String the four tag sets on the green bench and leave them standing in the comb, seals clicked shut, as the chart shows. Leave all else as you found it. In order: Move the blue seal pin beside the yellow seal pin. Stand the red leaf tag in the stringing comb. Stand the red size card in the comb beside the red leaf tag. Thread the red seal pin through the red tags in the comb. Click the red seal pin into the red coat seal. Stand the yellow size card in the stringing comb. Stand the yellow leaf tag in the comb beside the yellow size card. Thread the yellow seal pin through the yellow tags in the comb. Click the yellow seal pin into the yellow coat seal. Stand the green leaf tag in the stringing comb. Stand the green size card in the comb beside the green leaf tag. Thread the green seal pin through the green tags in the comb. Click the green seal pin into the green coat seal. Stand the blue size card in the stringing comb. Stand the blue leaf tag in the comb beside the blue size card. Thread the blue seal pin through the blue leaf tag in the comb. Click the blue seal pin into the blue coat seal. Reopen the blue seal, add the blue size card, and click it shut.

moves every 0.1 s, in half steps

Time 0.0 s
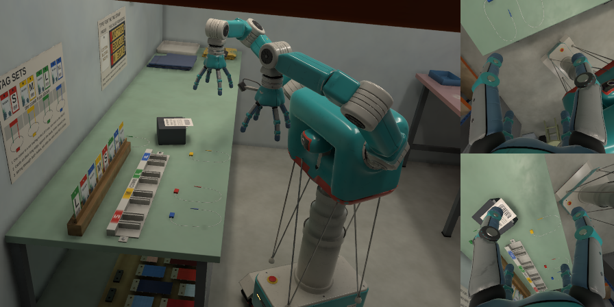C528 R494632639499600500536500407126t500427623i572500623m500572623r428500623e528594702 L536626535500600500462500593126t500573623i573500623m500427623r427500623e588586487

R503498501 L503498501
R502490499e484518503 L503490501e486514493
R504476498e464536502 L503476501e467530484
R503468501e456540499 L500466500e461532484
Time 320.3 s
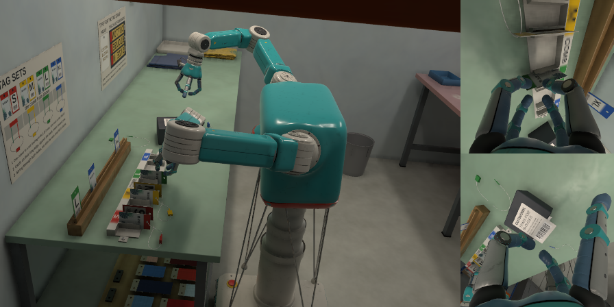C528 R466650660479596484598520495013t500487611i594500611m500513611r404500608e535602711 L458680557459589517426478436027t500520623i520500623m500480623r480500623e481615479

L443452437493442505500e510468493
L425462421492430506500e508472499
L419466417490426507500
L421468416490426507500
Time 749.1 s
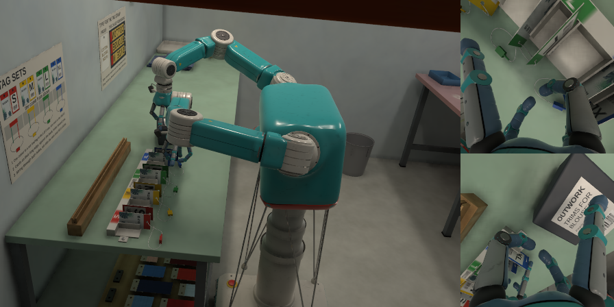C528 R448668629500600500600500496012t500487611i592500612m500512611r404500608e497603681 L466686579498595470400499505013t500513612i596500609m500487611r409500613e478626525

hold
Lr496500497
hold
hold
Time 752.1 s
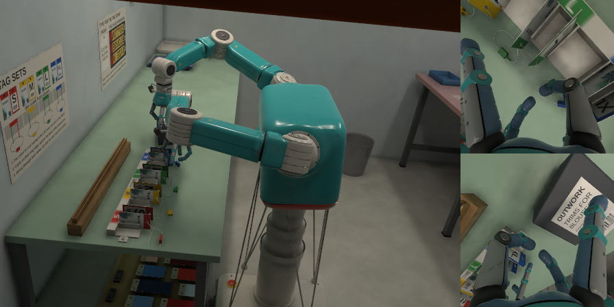C528 R448668629500600500600500496012t500487611i592500612m500512611r404500608e497603681 L466683578498595470400499505013t500513612i596500609m500487611r408500612e478623524

L526450480e500456478
L525452481e500468480
L520462485e502472484
L515472489e503474488
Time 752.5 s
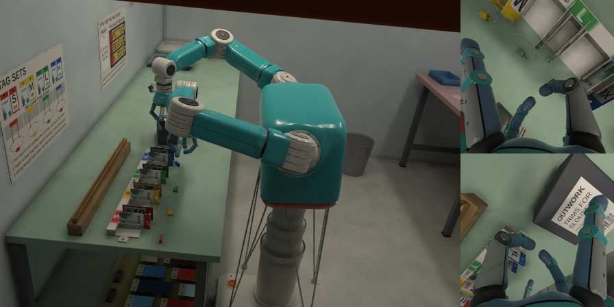C528 R448668629500600500600500496012t500487611i592500612m500512611r404500608e497602681 L471674575497595470400499505013t500513612i596500609m500487611r408500612e478615519

L508484494e502486495
Le502492499
hold
hold
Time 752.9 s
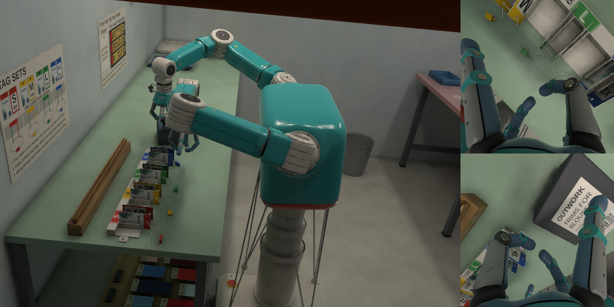C528 R448668629500600500600500496012t500487611i592500612m500512611r404500608e497603681 L472672574498595470400499505013t500513612i596500609m500487611r408500612e479613518

hold
hold
hold
hold
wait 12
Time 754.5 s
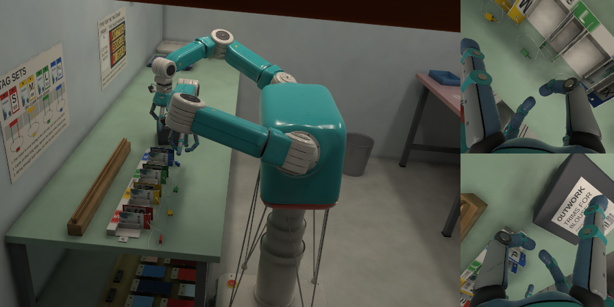C528 R448668629500600500600500496012t500487611i592500612m500512611r404500608e497603681 L472672574498595470400499505013t500513612i596500609m500487611r408500612e479613519

R523482514496500506500t500493500m500507500 L512484471505500502500t500506500m500494500
R547464530493500509500t500491500m500509500 L523472436513502505500t500509500m500492500
R568446543488498514500 L535460407520502507500
R580438551487498516500 L539454392523502508500m500495500
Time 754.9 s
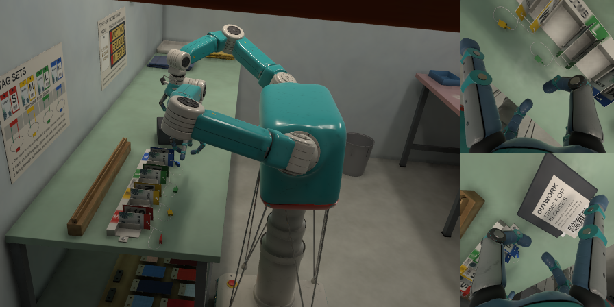C528 R459660636492599493600508496028t500479611i592500612m500520611r404500608e508599692 L477666559493598481400494506028t500521612i596500609m500480611r408500612e478609501

R584436556486498519500 L541450385524502510500
R583436552487498516500 L542450383524502510500
R568448543490500513500 L543452382525502507500
R547464530493500509500 L542452383525502507500
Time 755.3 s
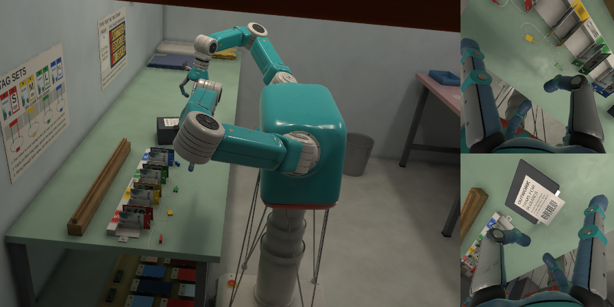C528 R475649647479597485598520496030t500478611i592500612m500521611r404500608e532598708 L486656534486599501401486506031t500522612i596500609m500478611r408500612e491605466

R526480515495500504500 L540452383525502507500
L539454388523504508500e652520366
L533462408518502506500e640522404
L522472434512500503500
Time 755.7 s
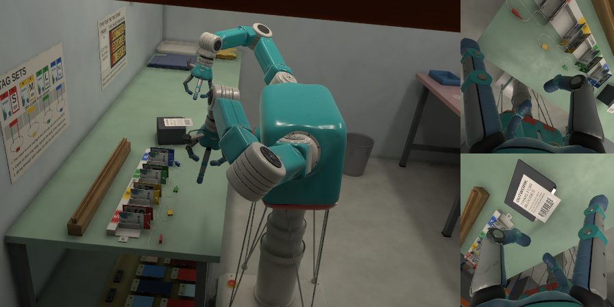C528 R477647648478596484598521495030t500478611i592500612m500521611r404500608e537599710 L493648514481597516402480505031t500522612i596500609m500478611r408500612e522607437

L512482467
hold
L499498498500500500500
hold
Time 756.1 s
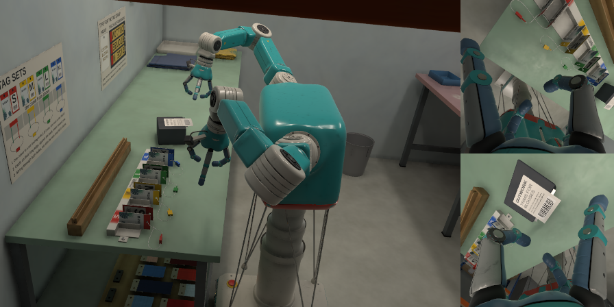C528 R477647648479596484598521495030t500478611i592500612m500521611r404500608e537599710 L494646510480596518402479504031t500522612i596500609m500478611r408500612e531607434

hold
hold
hold
L500498500
L500498500
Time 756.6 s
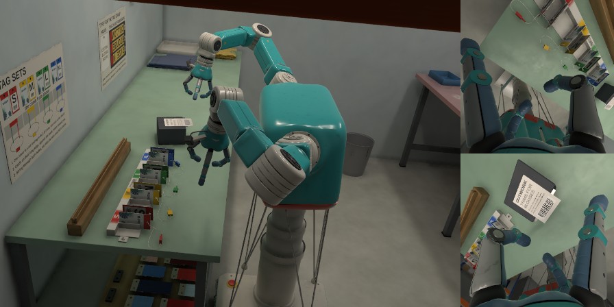C528 R477647648479596484598521495030t500478611i592500612m500521611r404500608e537599710 L494646509480596518402479504031t500522612i596500609m500478611r408500612e531607434

L497500499
hold
hold
hold
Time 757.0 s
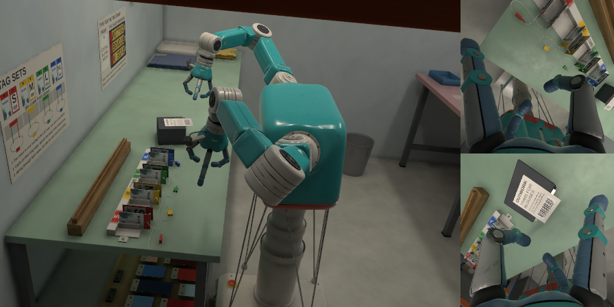C528 R477647648479596484598521495030t500478611i592500612m500521611r404500608e537599710 L494646509480596518402479504031t500522612i596500609m500478611r408500612e531607434

R495518478507500497500t500506500m500495500
R489540455516502491500e430482462
R485560433523504488500m500495500e399476436
R482570421529504488500t500504500m500495500
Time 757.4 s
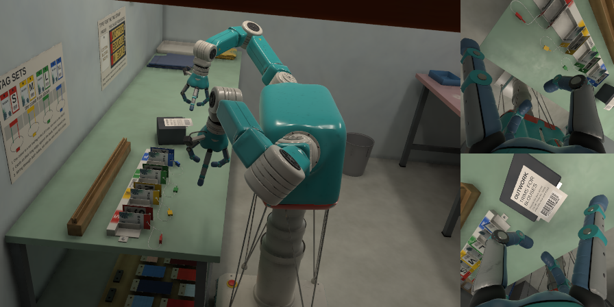C528 R475654641483598492599517496021t500483611i592500612m500518611r404500608e523596702 L494646509480596518402479504031t500522612i596500609m500478611r408500612e531607434

R481574415531504485500t500501500m500498499
R481576415529504486500t500502498i503500497m500495497r501500501
R481576415529504488500t500502500i504500496m500498500r500500501
R483574418529504488500t500503499i503500497m500495498r501500501
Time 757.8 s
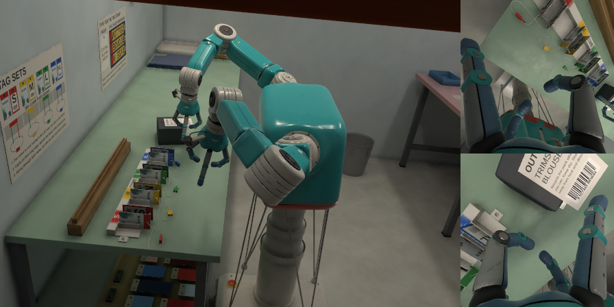C528 R470673621496598518600505495014t500486610i592500612m500513610r404500608e497598676 L494646509480596518402479504031t500522612i596500609m500478611r408500612e531607434

R484558437521502489500t500506496i501500499m500490494r505500504
R487538460512502493500t500499501i504500496m500501501r501500500
R494516481506502498500t500499502i503500497r497500497 L503496503
Rr493500494
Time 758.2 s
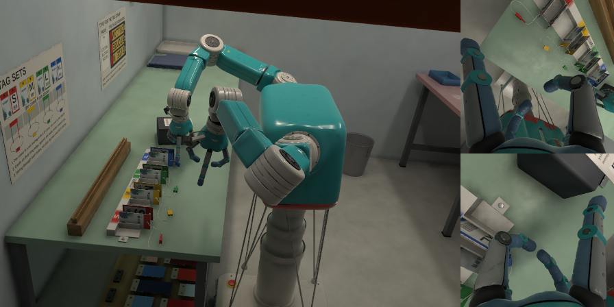C528 R468682612503596529600500493007t500488609i591500613m500509608r409500613e488604659 L494646509480596518402479504031t500522612i596500609m500478611r408500612e531607434

Rt500499501
R501498502r497500497
hold
hold
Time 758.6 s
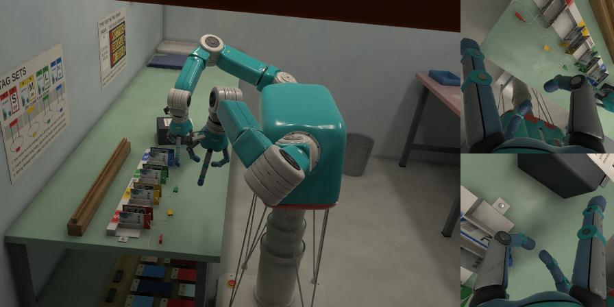C528 R468683611502596529600500493013t500487611i591500613m500513611r404500609e488604659 L494646509480596518402479504031t500522612i596500609m500478611r408500612e531607434

R496498500
R491498499
R489498500
R491498499
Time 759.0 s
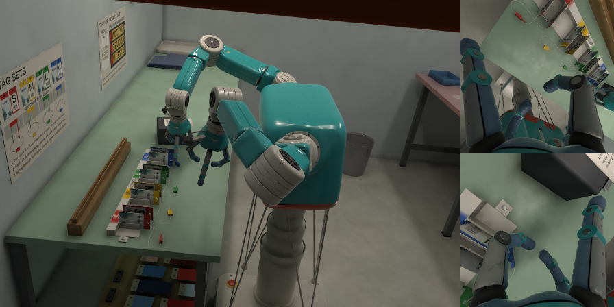C528 R466683611502596529600500493013t500487611i591500613m500513611r404500609e487605659 L494646509480596518402479504031t500522612i596500609m500478611r408500612e531607434

R494498500
R494496500
hold
Rr501500501
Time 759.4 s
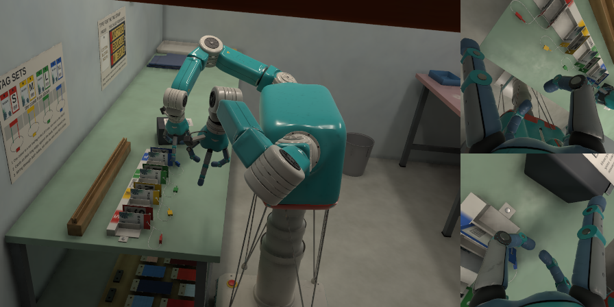C528 R464683611502596529600500493013t500487611i591500613m500513611r404500608e487605659 L494646509480596518402479504031t500522612i596500609m500478611r408500612e531607434

hold
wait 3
R507496501
R516494502t500496500m500504500
R524482511496498502500t500492500m500508500r500500501
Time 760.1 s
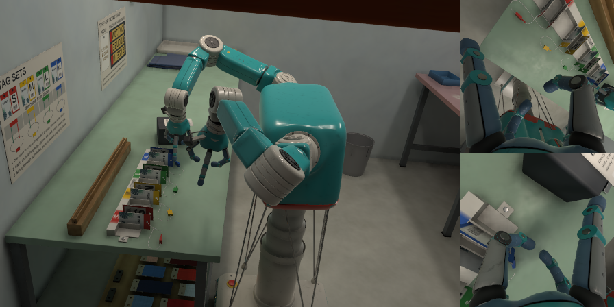C528 R465682612502596529600500493013t500487611i591500613m500513611r404500609e487605659 L494646509480596518402479504031t500522612i596500609m500478611r408500612e531607434

R529466527490496507500m500508500r499500500e527468549
R527442554481496510500t500495500e552458593
R524424577473498514500e579464630
R522418588469498515500e602474639
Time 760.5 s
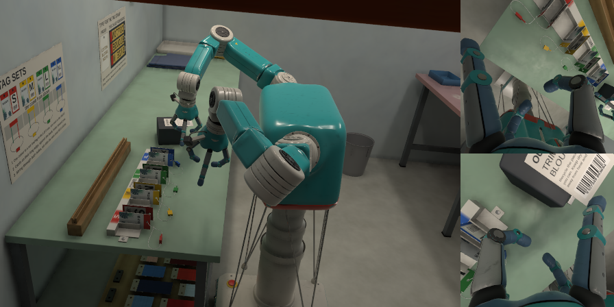C528 R471671622494599516600507495029t500479611i591500613m500521611r404500609e499597679 L494646509480596518402479504031t500522612i596500609m500478611r408500612e531607434

R523418590469496513500e618486630
R522416588469494513500
R521420587471496514500
R519436570477498512500
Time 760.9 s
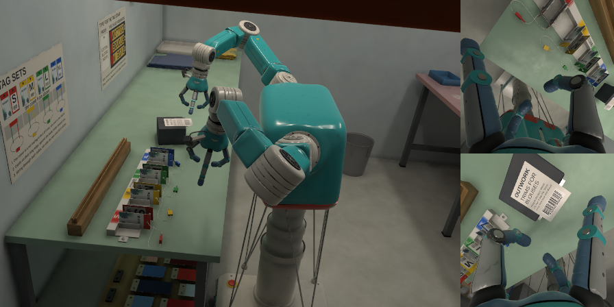C528 R475655639484599494599516496030t500478611i591500613m500522611r404500609e526597705 L494646509480596518402479504031t500522612i596500609m500478611r408500612e531607434

R512454549484498509500
R505474526491498504500
hold
hold
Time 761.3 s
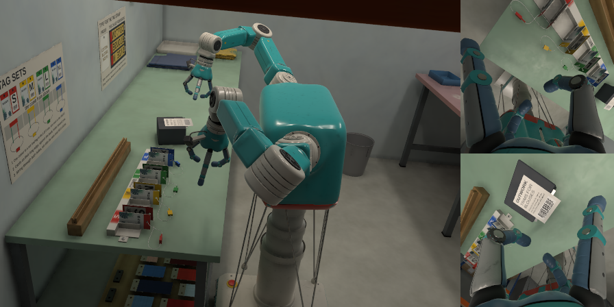C528 R477647648478596483598521496030t500478611i591500613m500522611r404500609e537599710 L494646509480596518402479504031t500522612i596500609m500478611r408500612e531607434

hold
hold
R496518476509502496500t500505500i505500495m500496500
R490542450518504492500t500506500m500495500
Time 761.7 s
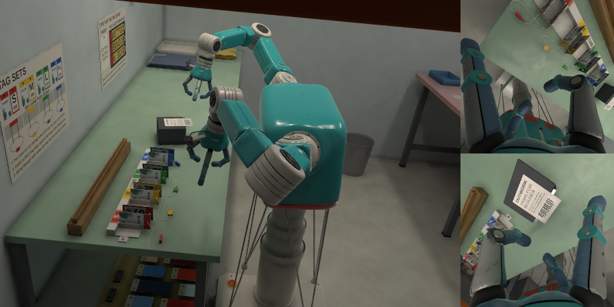C528 R477648648479596484598521496030t500478611i591500613m500522611r404500609e533598709 L494646510480596518402479504031t500522612i596500609m500478611r408500612e531607434

R480564428525504487500m500495500e391478431
R478576416529504486500t500504500m500495500
R480578411532504484500t500499500m500499500
R482580410532504484500t500502498i503500497m500494497r502500501
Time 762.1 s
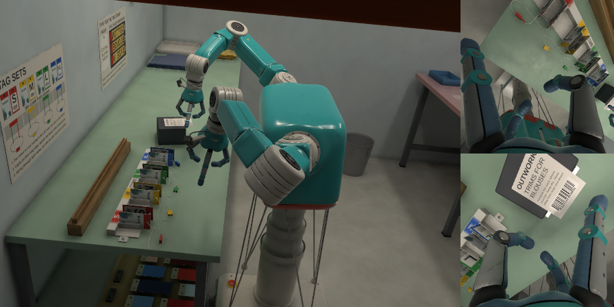C528 R473663631489599505599511496018t500485611i592500612m500516611r404500609e507596689 L494646509480596518402479504031t500522612i596500609m500478611r408500612e531607434

R477580410531504487500t500502500i504500496m500497500r499500500
R478574416529504488500t500504498i503500497m500494497r501500501
R480552441520504491500t500507496i501500499m500489493r503500502
R481530471509502496500t500501500i504500496m500498499r499500500
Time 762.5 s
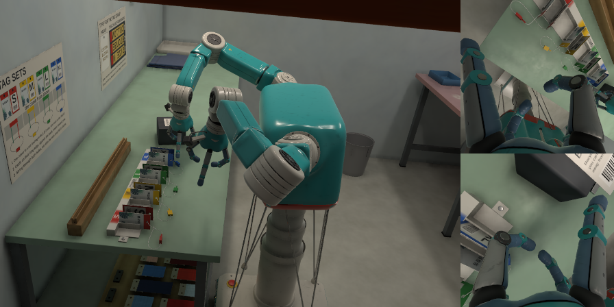C528 R467681612501596529600501493008t500488609i592500613m500510608r405500610e488603661 L494646509480596518402479504031t500522612i596500609m500478611r408500612e531607434

R488510492t500498502m500504503
R493500499
hold
R500498500m500502501
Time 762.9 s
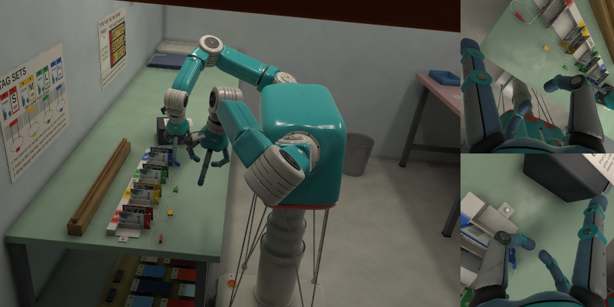C528 R465683611502595530600500493013t500487611i592500612m500513611r404500608e487605658 L494646509480596518402479504031t500522612i596500609m500478611r408500612e531607434

hold
hold
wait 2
R497496499
R496496500
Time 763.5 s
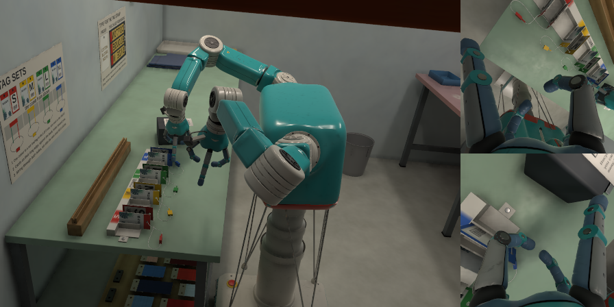C528 R464683611502596530600500493013t500486611i592500612m500513611r404500608e487605658 L494646509480596518402479504031t500522612i596500609m500478611r408500612e531607434

R497498499
R498498501
R496498502
R496498502500502500500
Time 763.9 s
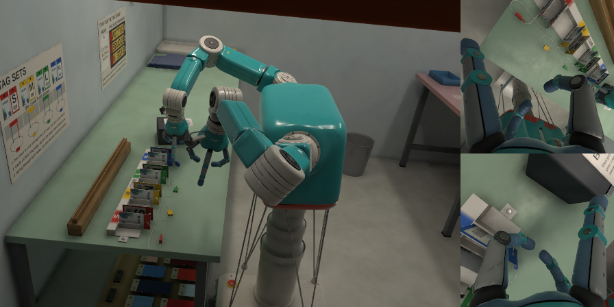C528 R464683611502596529600500493013t500486611i592500612m500513611r403500608e487605658 L494646509480596518402479504031t500522612i596500609m500478611r408500612e531607434

R502498499500500500500
hold
Rr502500501
hold
Rr501500501
hold
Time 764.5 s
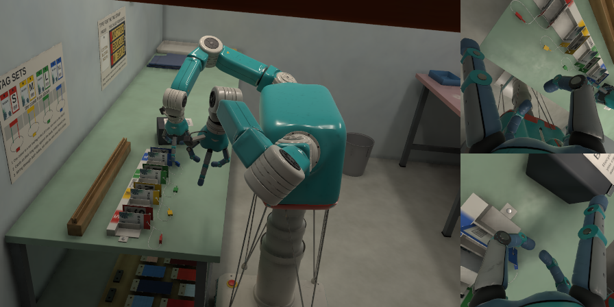C528 R464683611502596529600500493013t500486611i592500612m500513611r404500608e487605658 L494646509480596518402479504031t500522612i596500609m500478611r408500612e531607434

R503496501
R509496501
R516492502t500495500m500505500
R524482511496498502500t500492500m500508500
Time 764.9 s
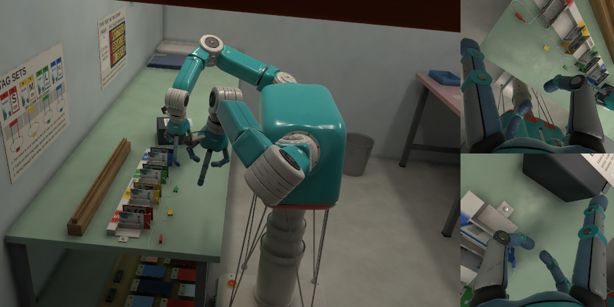C528 R466682612502596529600500494017t500484611i592500612m500515611r404500609e487605659 L494646509480596518402479504031t500522612i596500609m500478611r408500612e531607434

R529468527489498505500
R528442556481498510500
R525422580471496514500
R525416589469496515500
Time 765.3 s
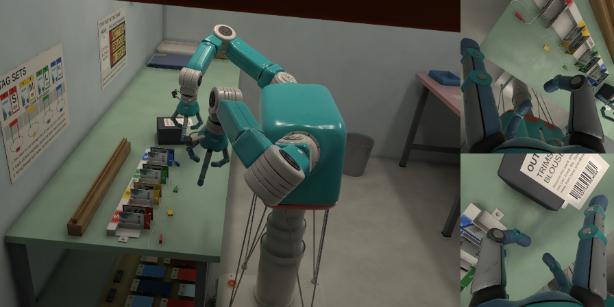C528 R471669625492599512600508496029t500479611i592500612m500521611r404500609e499598679 L494646509480596518402479504031t500522612i596500609m500478611r408500612e531607434

R523414590469496515500m500501500
R523414590467496514500
R523420586469496513500
R519436570477498512500
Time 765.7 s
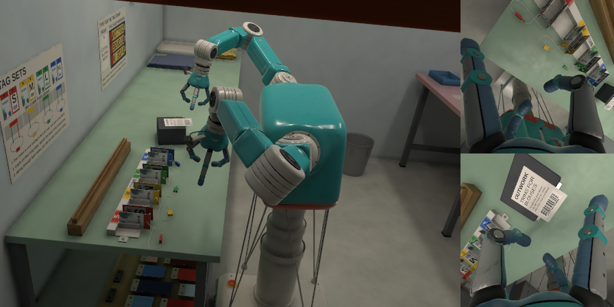C528 R476651644481597489598519496030t500478611i592500612m500522611r404500609e527598705 L494646510480596518402479504031t500522612i596500609m500478611r408500612e531607434

R511454547484498509500
R506476524
hold
R500498500
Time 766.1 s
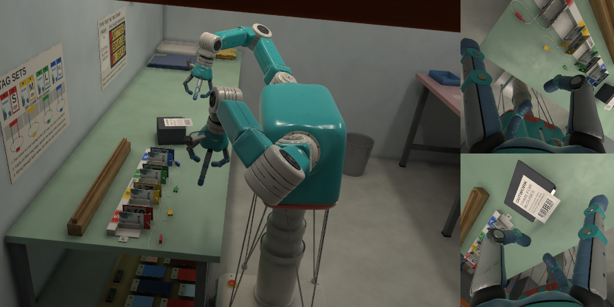C528 R477647648478596484598521496030t500478611i592500612m500522611r404500609e537600711 L494646509480596518402479504031t500522612i596500609m500478611r408500612e531607434

hold
hold
hold
hold
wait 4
